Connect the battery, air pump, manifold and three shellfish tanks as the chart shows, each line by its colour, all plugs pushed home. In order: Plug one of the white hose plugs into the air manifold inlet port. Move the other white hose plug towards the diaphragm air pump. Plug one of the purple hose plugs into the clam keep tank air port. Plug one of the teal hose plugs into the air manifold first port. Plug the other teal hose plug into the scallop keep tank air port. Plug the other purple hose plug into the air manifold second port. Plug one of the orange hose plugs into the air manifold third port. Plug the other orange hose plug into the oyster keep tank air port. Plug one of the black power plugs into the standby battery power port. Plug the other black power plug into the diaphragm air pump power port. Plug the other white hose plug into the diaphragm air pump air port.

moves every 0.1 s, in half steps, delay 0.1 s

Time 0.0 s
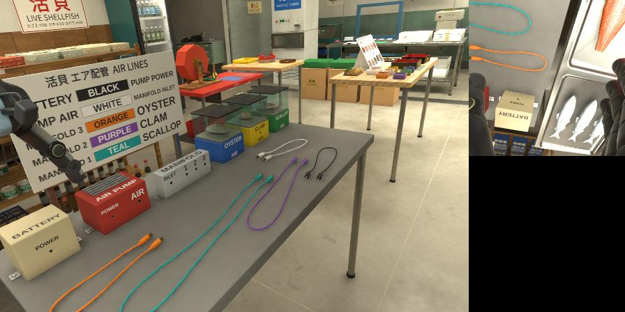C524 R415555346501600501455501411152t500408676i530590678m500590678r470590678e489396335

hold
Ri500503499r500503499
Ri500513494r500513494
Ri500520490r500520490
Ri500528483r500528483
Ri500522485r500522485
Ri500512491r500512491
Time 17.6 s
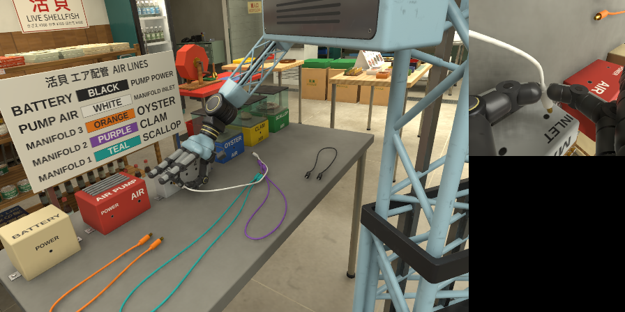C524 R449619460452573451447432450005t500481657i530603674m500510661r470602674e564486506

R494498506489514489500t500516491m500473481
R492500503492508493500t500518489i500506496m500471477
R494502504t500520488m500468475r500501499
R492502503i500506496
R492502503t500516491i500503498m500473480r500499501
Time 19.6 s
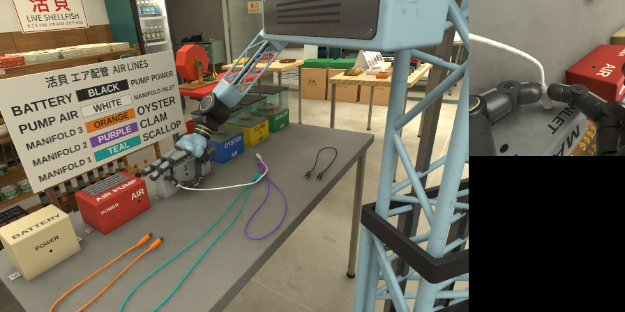C524 R444619463453572449437432461005t500482658i530599675m500510662r470603673e559487505

R485498517
hold
hold
hold
R496498506t500512494m500479487r500503498
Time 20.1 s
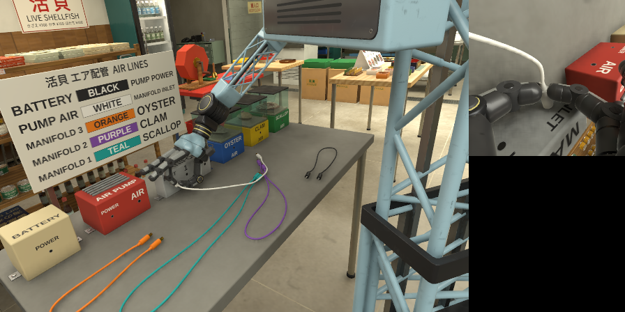C524 R443619463453572450437432461005t500482658i530597676m500510662r470604673e558487505

R500500500t500501499m500497499r500501500
Rt500499500m500500501
R500500500m500501500
Rt500499500r500500501
Rt500499500m500500499r500498501
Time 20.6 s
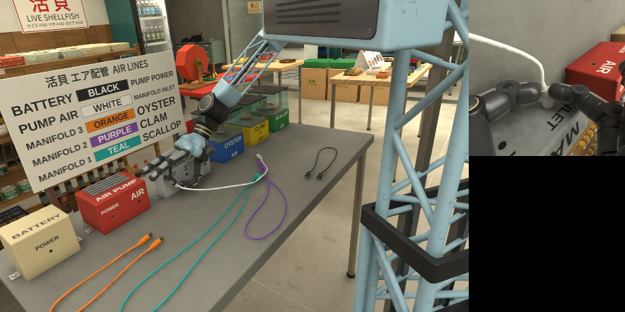C524 R443619463453573450437432461008t500481658i530597676m500512663r470604673e559486505

Rt500495500i500504498m500504499r500502499
Rt500492501i500515491m500511498r500508495
Rt500492500i500520487m500511497r500517488
Rt500497500i500519487m500506499r500512492
Rt500501500i500514490m500501500r500515489
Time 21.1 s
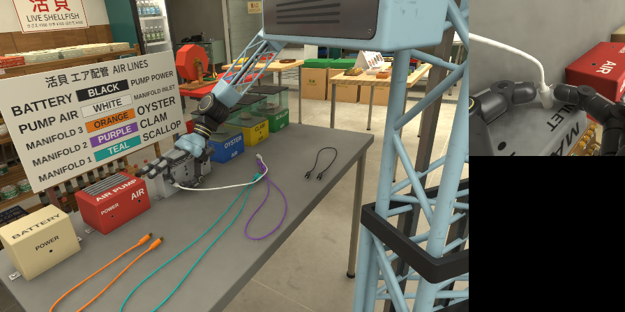C524 R443619463453573450437432461023t500474658i530609669m500520660r470607671e558486505

R514490499t500501500i500509493m500500501r500513490
R534476500t500501500i500505496r500509493
R562458500502500498500t500501500r500505495
R585446494r500503497
R593446513506500494500i500501499r500504496
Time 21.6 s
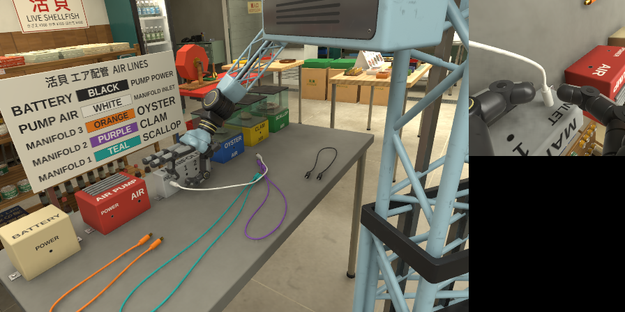C524 R452613463453573451437433461024t500475658i530624658m500522660r470621661e568476507

R591454548511502489500r500505496
R583464578517504485500
R578478590521506483500r500504496
R580488594523506482500r500501499
R579496596525504480500
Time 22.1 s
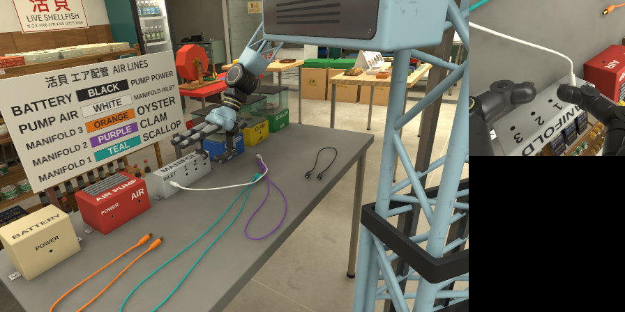C524 R473604477458583462430444455024t500475658i530625657m500522660r470624657e574454508

R577502598526504478500
R575508596528504478500
R577514598527504480500
R577520598527502482500
R576526594525502484500
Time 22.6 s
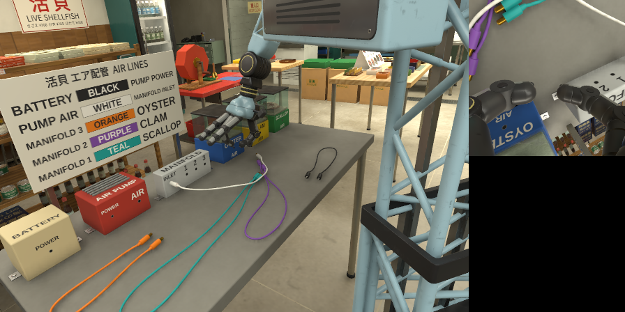C524 R497605506474596487420471448024t500475658i530625657m500522660r470624657e563433504

R570532589523502484500
R559532576519500485500
R542526557515500491500
R528518534510500495500
R511508515506500496500
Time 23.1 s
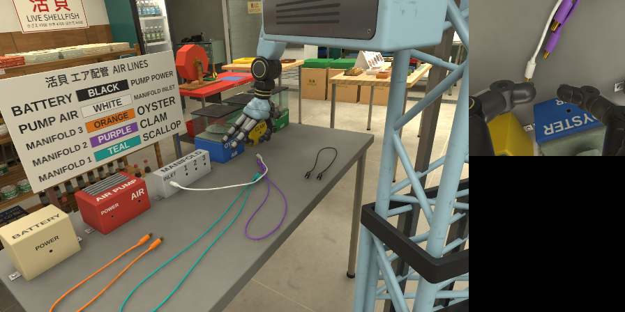C524 R511612525483599502418487445024t500475658i530625657m500522660r470624657e556433503

hold
hold
R500504498m500499500
R502514500500502500500t500501500
R502528500500504500500
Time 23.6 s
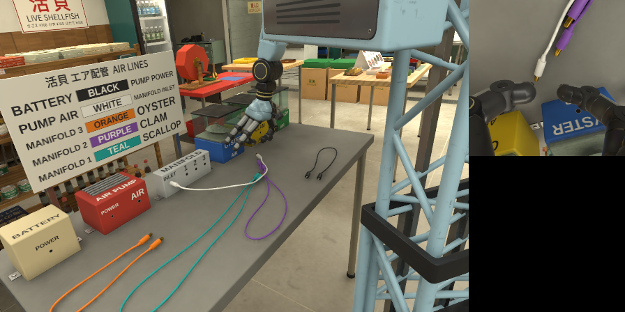C524 R513613527484599504417489445024t500475658i530625657m500522660r470624657e552433503

R502542500500506500500
R502550500500508500500t500501500
R502552498
R500548500
R500538500502502500500
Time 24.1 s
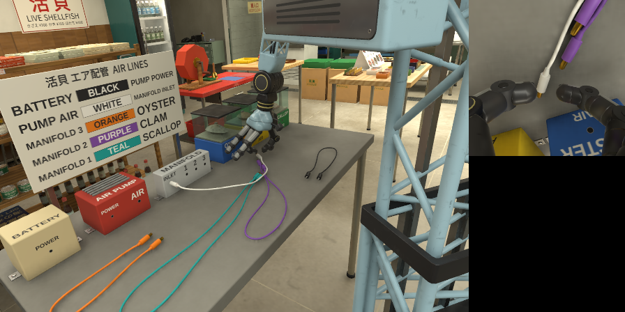C524 R513624527485599504415489449022t500476658i530625657m500521660r470624657e550444504

R500528500
R500514500
Rt500502502m500496500
Rt500502502m500495500
Rm500495500
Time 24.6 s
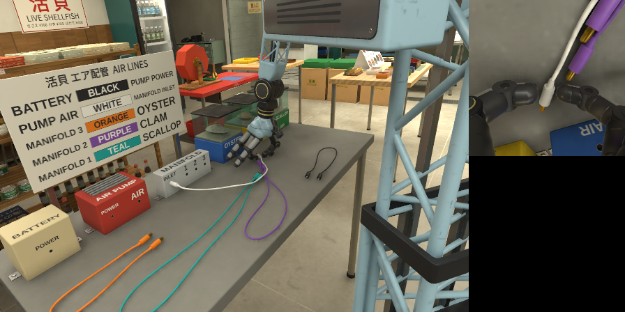C524 R514629528485599506414490449019t500478655i530625657m500521660r470624657e548448504

Rt500502502m500495499
Rm500495500
Rt500502502m500495500
Rt500500501i500498501m500494497r500499501
Rt500508496i500494505m500483489r500495504
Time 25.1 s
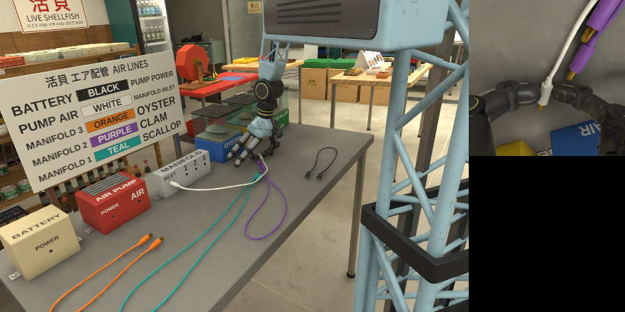C524 R514629528485599506414490449010t500481656i530625657m500514661r470624657e547448504

Rt500515491i500493506m500473479r500493506
Rt500517490i500492506m500472479r500493506
Rt500518491i500492506m500472482r500492506
Rt500518491i500492506r500492506
Ri500492505r500492506
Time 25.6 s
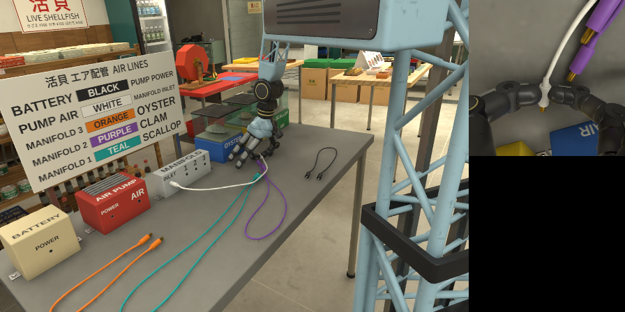C524 R514629528485599506414490449005t500482655i530615664m500511657r470616664e547448504

Ri500492505r500492505
Rt500518490i500492505r500493504
R496494496i500492505r500497502
R497472492498498500500i500492505r500495503
R495440486500492500500t500518489i500492505r500495503
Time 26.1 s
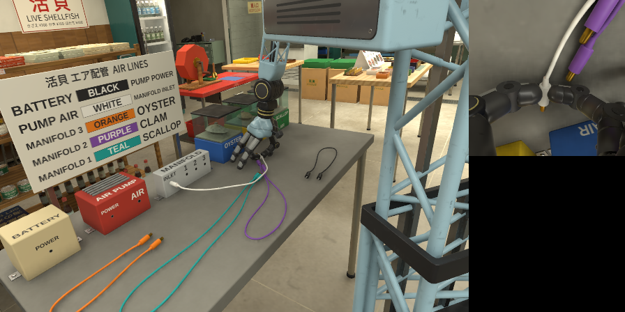C524 R513629527485599505414490449005t500483656i530606670m500511658r470606671e548448504

R494410475500484500500i500494503r500497501
R491394461500478500500t500518488m500472480r500498501
R489390455500472500500r500498501
R480394446498470500500i500498501r500496502
R466404435498468500500
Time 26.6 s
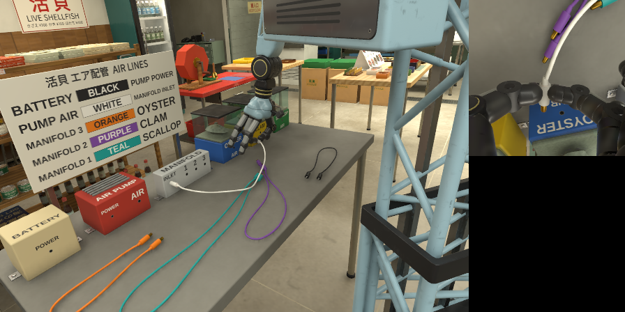C524 R511606520484599504423490437005t500483656i530597676m500511659r470601674e549426499

R455416427498466500500
R441428420498468500500
R434442417498468500500
R430454413498468500500
R426468409500468500500
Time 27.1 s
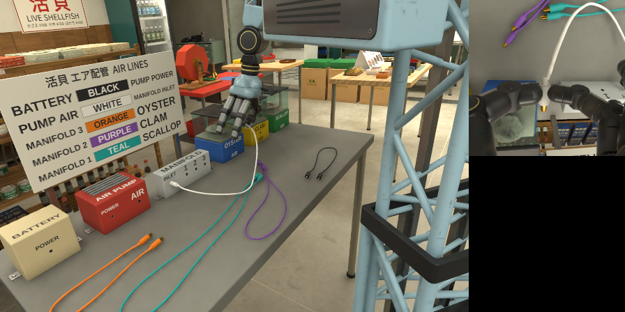C524 R498585500484599498445490417005t500483656i530595676m500511659r470598675e543405489

R427482405500468500500t500517488i500499500m500474482r500498501
R425496404498468498500t500514491i500497501m500479487r500496501
R425506404498470500500t500511493i500494502m500484491r500494502
R429516405498470500500t500508495m500489495
R429526405500470500500i500498501m500489494r500497501
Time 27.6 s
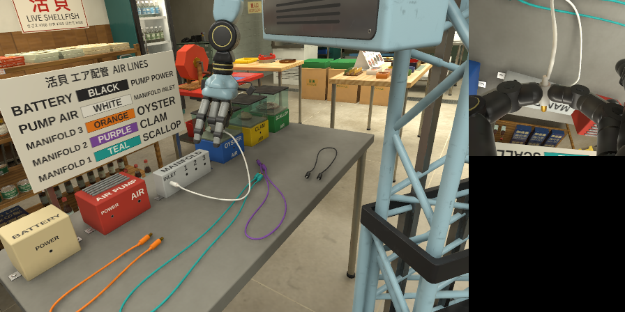C524 R479581475485599494471490405005t500483656i530593677m500511659r470594677e522401477

R430538409500468500500i500502499r500499500
R434548411500468500500i500503499r500501499
R443562420500468500500t500509494i500503499m500487493r500503499
R449576426500468502500t500511492m500484490
R455588433500468502500t500513491i500502499m500481488
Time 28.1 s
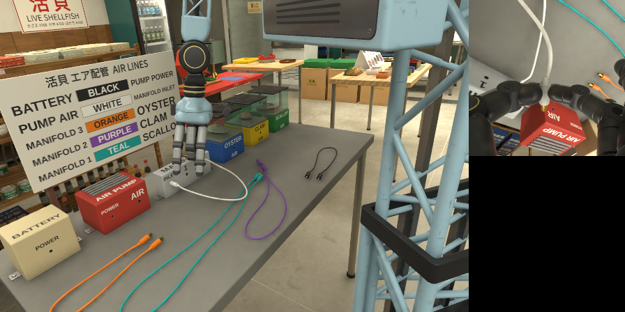C524 R461592451488599489500489401005t500482657i530593677m500511660r470592677e496411465

R464598441500470500500t500515490m500478486
R471602450500474500500t500517488m500475483
R477602458500478502500t500519487m500473481
R484588473500484502500
R493568487t500522486m500470480
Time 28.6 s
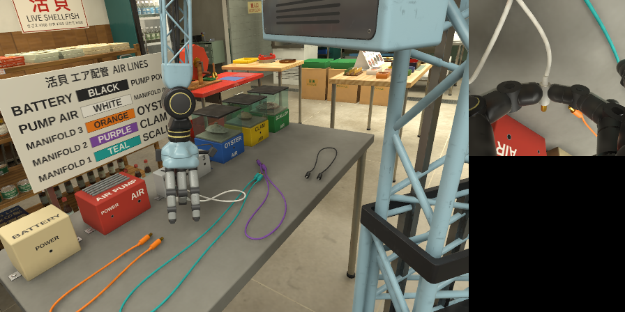C524 R452618436492599486527489404005t500483657i530595676m500511659r470594676e478436457

R500542498502498502500t500511493m500483491
R502518502t500499500m500499500
Rm500500499
Rt500499499
R502504498t500499499m500501499
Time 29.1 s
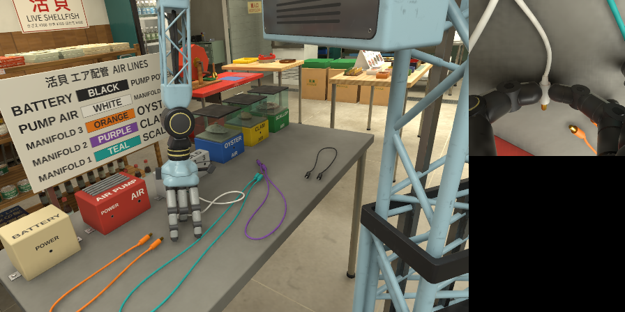C524 R451628435492599485530488405007t500482657i530599674m500512660r470594676e476446458

Rt500498500
Rt500494500i500497502m500505500r500502499
Ri500506497m500507500r500515492
Rt500496501i500514492r500520489
Rt500499501i500524484r500522486
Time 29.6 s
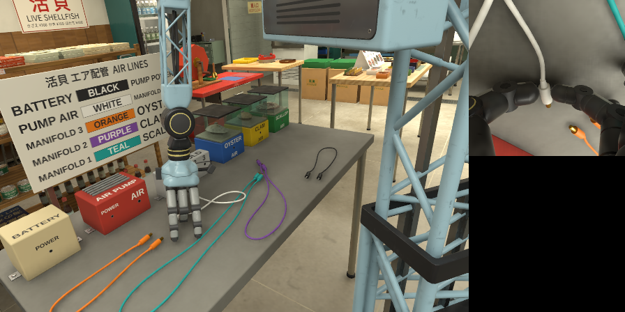C524 R451628434492599485530488405015t500478657i530600674m500516660r470598675e476446458

Rt500501501r500515489
Ri500512490r500511491
Rt500502501
Ri500503497r500504497
Rt500501501i500505496
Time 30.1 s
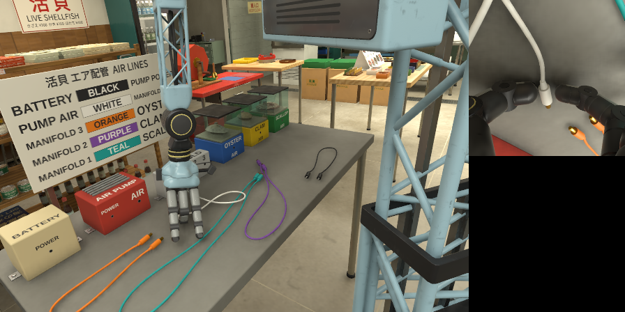C524 R451629434491599486530489405019t500477657i530622660m500520660r470622659e473445453

Rr500501499
Ri500503497
R500498500
R502480502
R506458506500504500500
